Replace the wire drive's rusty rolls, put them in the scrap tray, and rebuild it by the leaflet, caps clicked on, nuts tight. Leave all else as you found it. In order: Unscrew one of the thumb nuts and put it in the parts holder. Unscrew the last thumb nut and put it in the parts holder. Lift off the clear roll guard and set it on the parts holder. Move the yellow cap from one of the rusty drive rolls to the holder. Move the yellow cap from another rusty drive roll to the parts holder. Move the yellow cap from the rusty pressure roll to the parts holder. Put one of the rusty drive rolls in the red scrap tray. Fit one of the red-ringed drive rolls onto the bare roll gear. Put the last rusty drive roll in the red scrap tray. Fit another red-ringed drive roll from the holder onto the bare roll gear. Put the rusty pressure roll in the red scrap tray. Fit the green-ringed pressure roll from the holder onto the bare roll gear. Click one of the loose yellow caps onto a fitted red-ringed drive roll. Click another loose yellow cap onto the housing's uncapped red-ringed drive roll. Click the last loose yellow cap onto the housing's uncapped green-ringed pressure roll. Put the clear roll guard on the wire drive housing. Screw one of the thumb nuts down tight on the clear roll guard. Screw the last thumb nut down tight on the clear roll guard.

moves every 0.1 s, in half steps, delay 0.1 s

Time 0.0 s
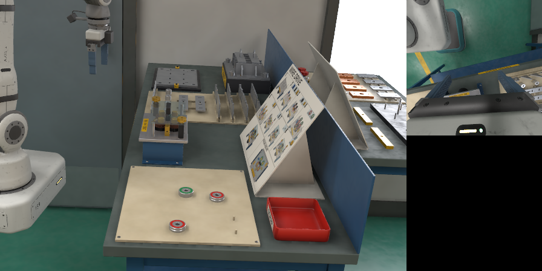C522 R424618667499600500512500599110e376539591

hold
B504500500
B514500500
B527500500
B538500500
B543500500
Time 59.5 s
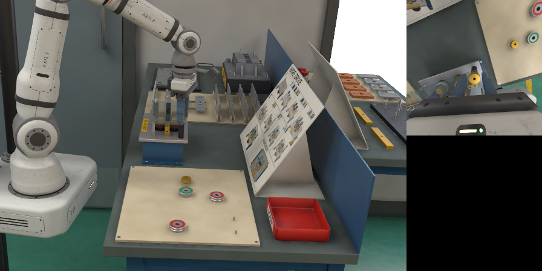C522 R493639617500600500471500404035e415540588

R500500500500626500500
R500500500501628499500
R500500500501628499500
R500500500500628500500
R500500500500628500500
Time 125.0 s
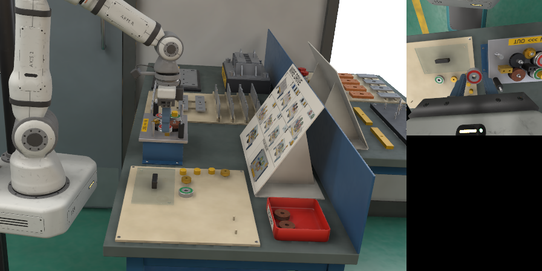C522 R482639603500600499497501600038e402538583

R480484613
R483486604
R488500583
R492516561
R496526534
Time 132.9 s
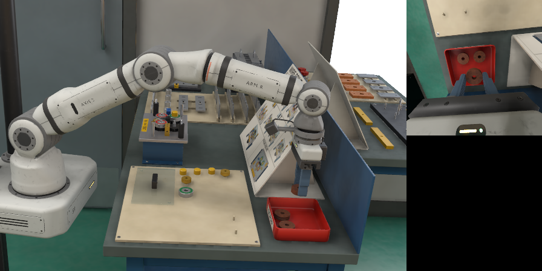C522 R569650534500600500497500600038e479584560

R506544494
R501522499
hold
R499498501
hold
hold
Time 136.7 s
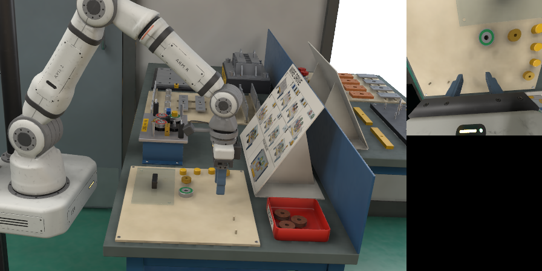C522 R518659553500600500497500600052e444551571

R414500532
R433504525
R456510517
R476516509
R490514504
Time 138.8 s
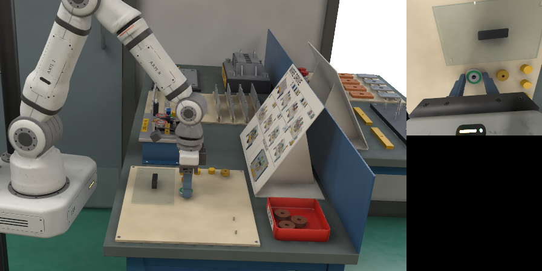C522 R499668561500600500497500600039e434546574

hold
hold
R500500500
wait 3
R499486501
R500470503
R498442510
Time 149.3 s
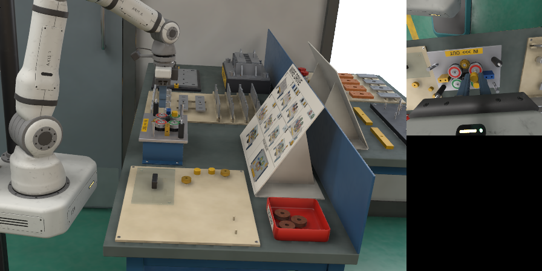C522 R477640645500600500497500600019e412540593

R500510503
R500502500
hold
hold
R500506500
R501514501
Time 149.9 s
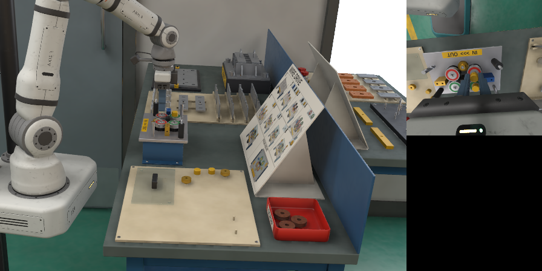C522 R477642646500600500497500600019e413540594

R501520501
R500522500
R499520499
R500516500
R500514500
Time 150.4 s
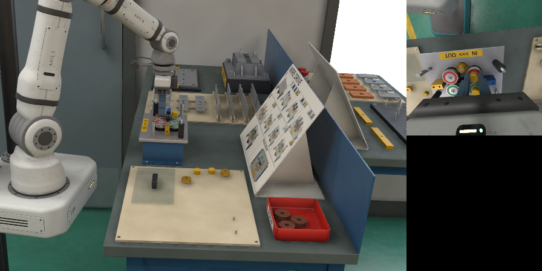C522 R477646646500600500497500600019e415541596

hold
hold
R500508500
R500504500
R500498500
R500494500
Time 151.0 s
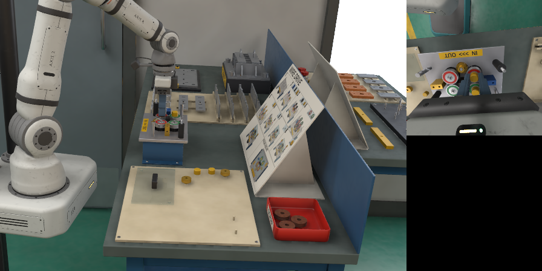C522 R477646646500600500497500600019e415541596

hold
hold
R500492500500500500510
hold
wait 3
R499490499
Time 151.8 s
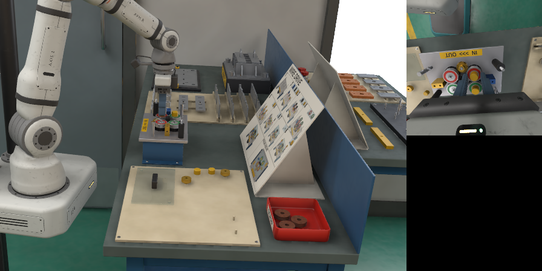C522 R477645646500600500497500600029e414541596

R500474494
R509456480
R521448464500500500504
R535460439
R547478416
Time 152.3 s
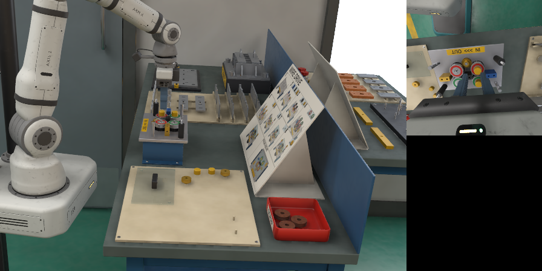C522 R479637642500600500497500600029e412540592

R556494399
R559498394
R558502392
R559506394
R559520397
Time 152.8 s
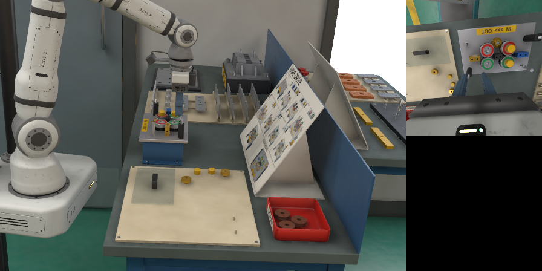C522 R492635618500600501497499600033e413540588

R555536401
R547562413
R538584430
R526594455
R515588475
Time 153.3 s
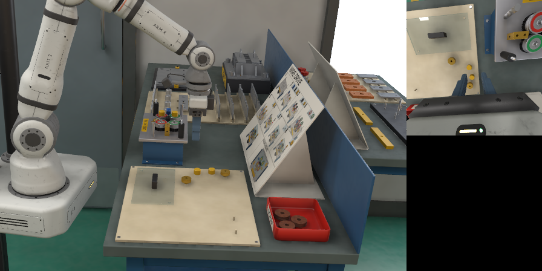C522 R504646596500600501497499600033e425542585

R504568490
R500548497
R500524500
hold
R500500500
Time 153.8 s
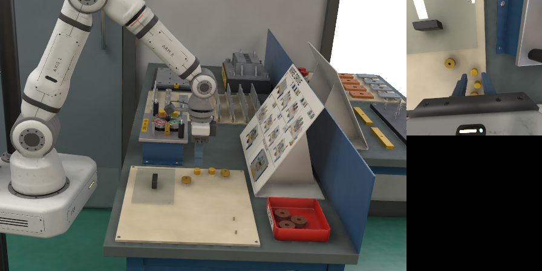C522 R506661592500600500497500600033e434545585

hold
hold
R500508500
R500516500
R500528500
R500532500
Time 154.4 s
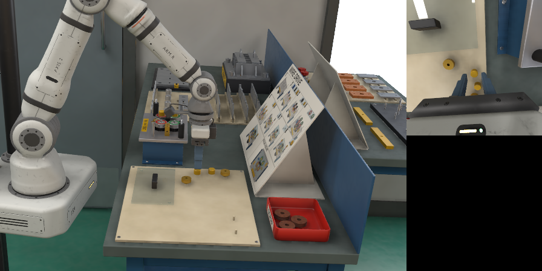C522 R506663592500600500497500600033e435546586

R499528501
R500518500
R499510499
hold
hold
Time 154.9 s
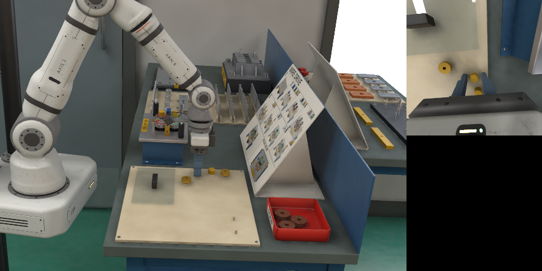C522 R506669592500600500497500600033e439547586

R499498501500500500467
hold
R500500500
hold
hold
hold
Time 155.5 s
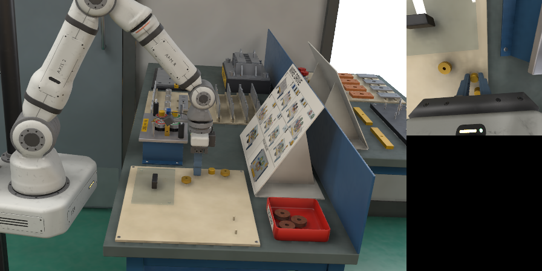C522 R506669592500600500497500600019e439547586

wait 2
R500488500
R499474501
R496446504
R494424508
R487406518
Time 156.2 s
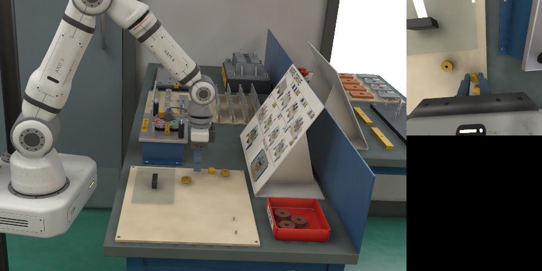C522 R506664592500600500497500600019e435546586

R478400529
R465404544
R458414557
R446432571
R439450581
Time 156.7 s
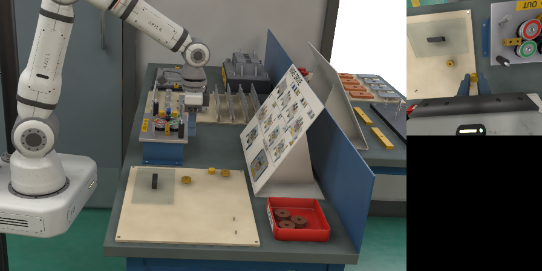C522 R500640601501600500497500600019e418541586

R433468586
R433484589
R437498585
R443512576
R458532557
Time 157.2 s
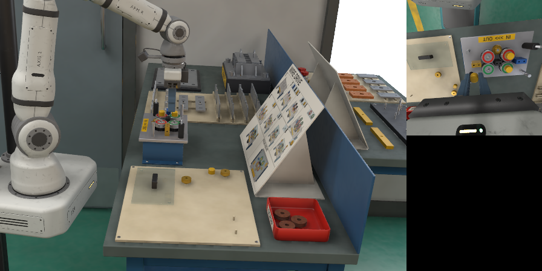C522 R484633622500600499497501600019e406539586

R474546536
R487544518
R496532507
R499516501
hold
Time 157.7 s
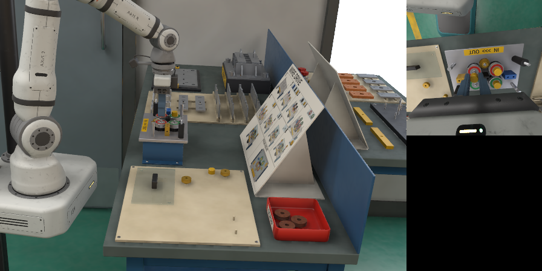C522 R477641631500600500497500600019e408539588

hold
hold
R500506500
R499514501
R497520500
R497522500
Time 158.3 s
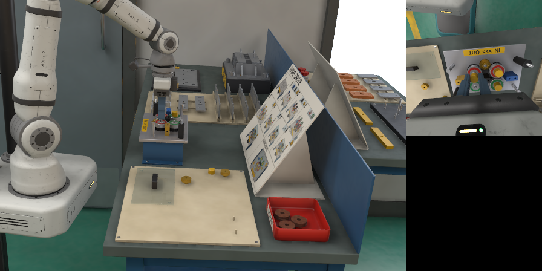C522 R477643631500600500497500600019e409539589

R500520500
R500518500
hold
hold
R500508500
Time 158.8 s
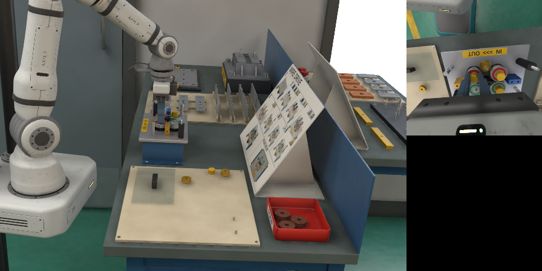C522 R477646631500600500497500600019e410539590

R500504500
R500498500
R500494500
hold
hold
R500494500500500500510
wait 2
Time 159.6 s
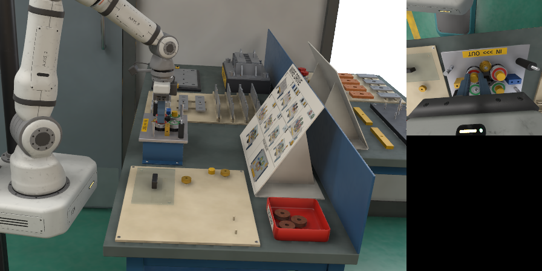C522 R477646631500600500497500600019e410539589

hold
R500498500
R500488500
R502476496
R513458488
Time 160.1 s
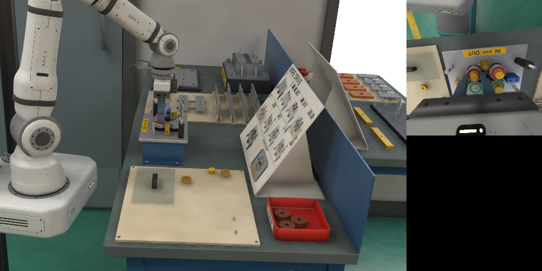C522 R477644631500600500497500600029e409539589

R526450475500500500504
R548458457
R565476438
R579492427
R584500423
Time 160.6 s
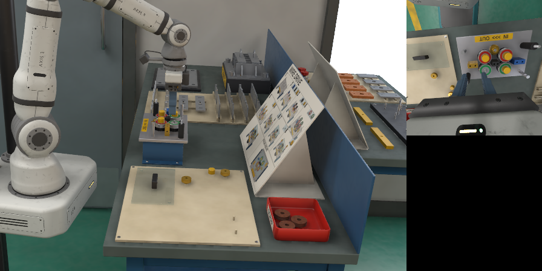C522 R488635621500600501497499600033e409539587

R585506421
R585514421
R581530425
R574550432
R561574445
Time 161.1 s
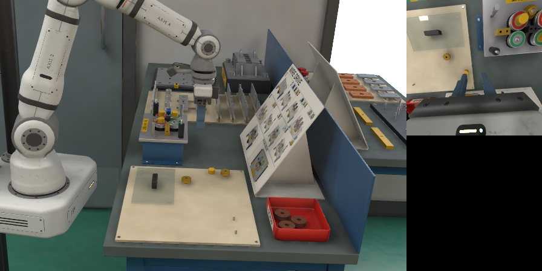C522 R508639602500600501497499600033e424542587

R545590460
R527588477
R513576488
R504554496
R500534500
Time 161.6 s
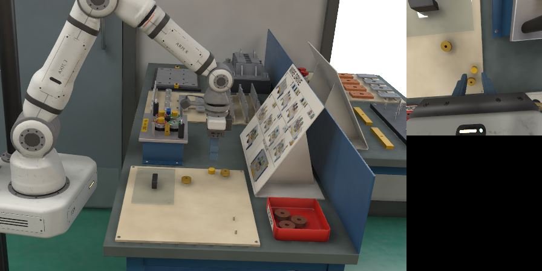C522 R517658594500600500497500600033e440548586

R500514500
R500506500
hold
hold
hold
R499506501
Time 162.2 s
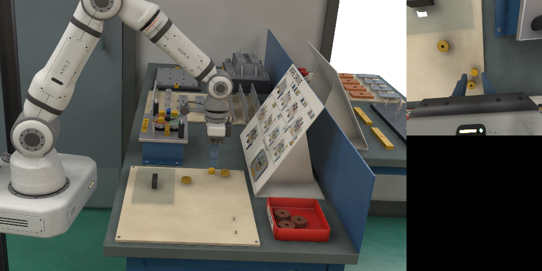C522 R517661594500600500497500600033e442549587

R499516501
R499528501
R500532500
R500528500
R500520500
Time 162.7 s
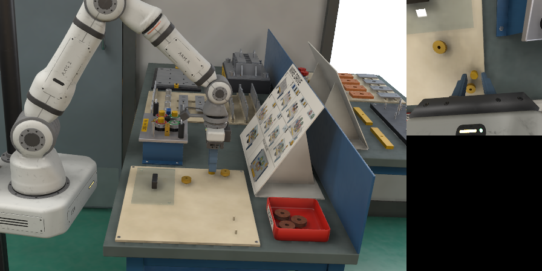C522 R517666594500600500497500600033e445550587

hold
hold
hold
R500500500500500500467
hold
hold
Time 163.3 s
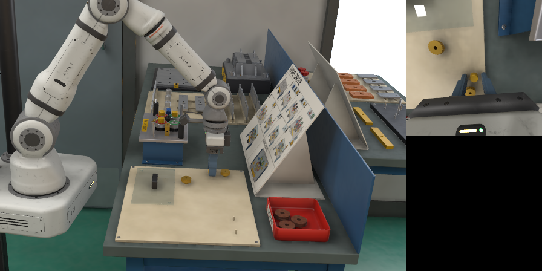C522 R517669594500600500497500600033e446551587

hold
hold
hold
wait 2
R500488500
R499474501
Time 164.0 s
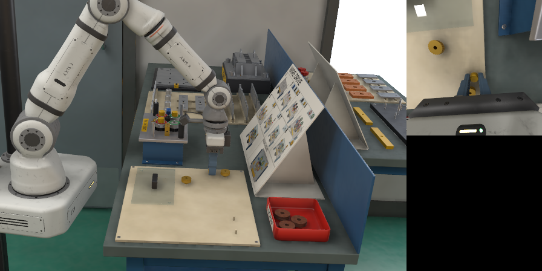C522 R517669594500600500497500600019e446551587

R497450503
R493430507
R485412517
R477402528
R466406543
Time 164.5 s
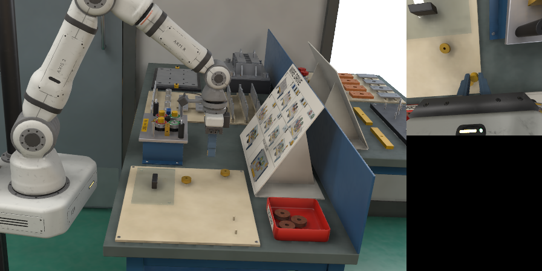C522 R515653596500600500497500600019e438547587

R456418556
R446438568
R439454575
R434470582
R432484585
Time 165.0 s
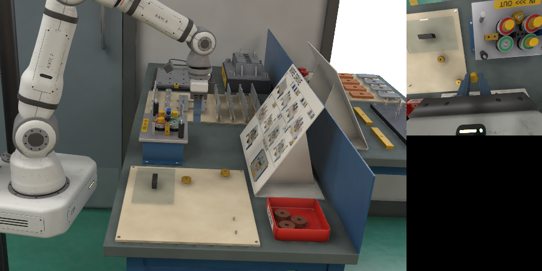C522 R502636612500600500497500600019e422542588

R434496582
R442506572
R458522554
R474536536
R487536518
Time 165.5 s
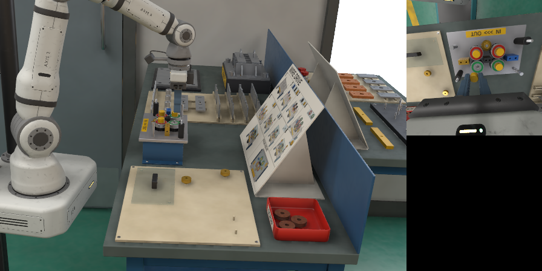C522 R489637630500600500497500600019e414540590

R496526507
R499514501
hold
hold
hold
R500506500
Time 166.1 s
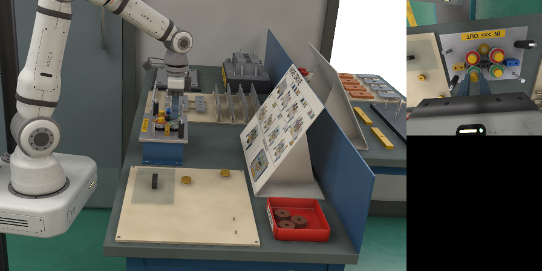C522 R487642631500600500497500600019e416541592

R500514500
R500520500
R501522499
R500520500
R500518500
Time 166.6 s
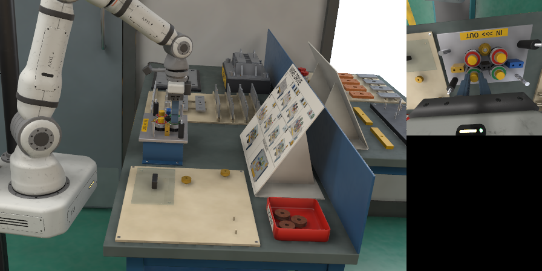C522 R488646631500600500497500600019e417541593

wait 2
R500508500
R500504500
R500498500
R500494500
R500492500
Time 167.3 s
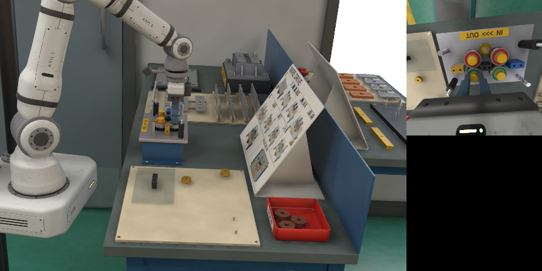C522 R488646631500600500497500600019e418541593

hold
hold
R500492500500500500510
hold
hold
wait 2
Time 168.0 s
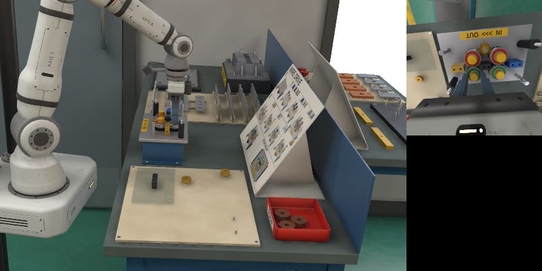C522 R488645631500600500497500600029e417541593

hold
R499496499
R499484499
R497468489
R495456472
R491462447500500500535
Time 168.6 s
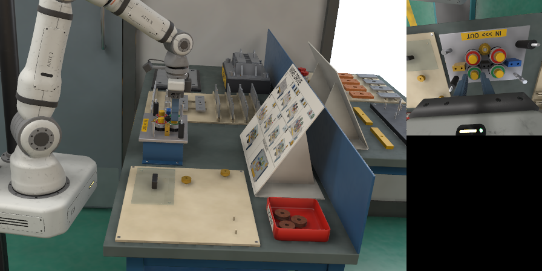C522 R487642631500600500497500600029e416540592

R488484421
R484504399
R481512388
R481514385
R481516385
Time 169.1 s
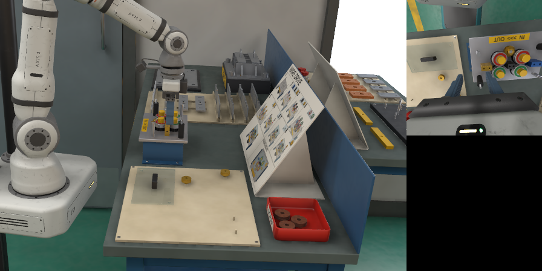C522 R484639610500600501497499600057e406539584

R481516385
R480516384
R483526389
R484542399
R489558422
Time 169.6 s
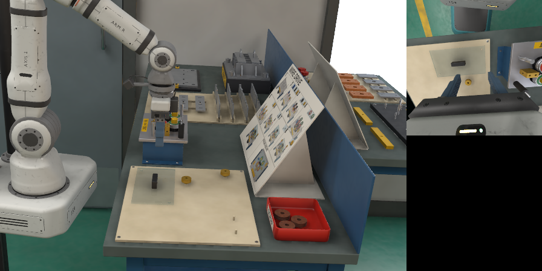C522 R479643582500600501497499600064e399538581

R494566450
R496560476
R497544491
R500524497
R500510500
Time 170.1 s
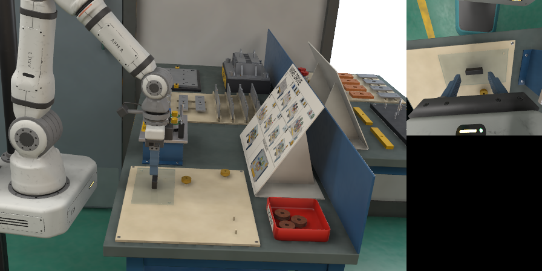C522 R477657570500600500497500600064e407539580

hold
hold
hold
R500510500
R501520501
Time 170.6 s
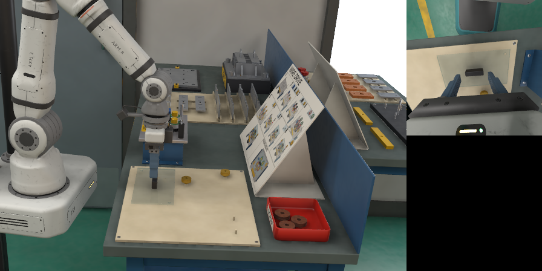C522 R477658570500600500497500600064e408539580

R503532500
R503534500
R500532500
R501522501
R500512500
